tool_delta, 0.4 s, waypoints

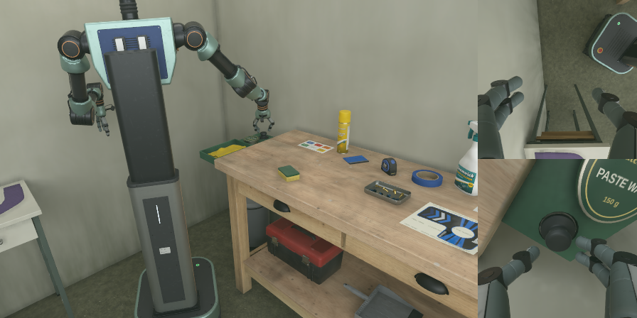R 107 678 1947, 3 95 30, -100 0 9, 47, tips 0 -32 145, 12 32 146, -12 32 146. L -786 583 1806, 0 100 0, 58 0 -82, 92, tips 0 55 146, 12 -54 146, -12 -54 147. Base. Camera 710, -3 41 91, 100 6 0

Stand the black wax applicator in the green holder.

R488543434500500500521t500489500i500510500m500510500 L500501500500500500501t500500500i500500500m500500500 B500500500
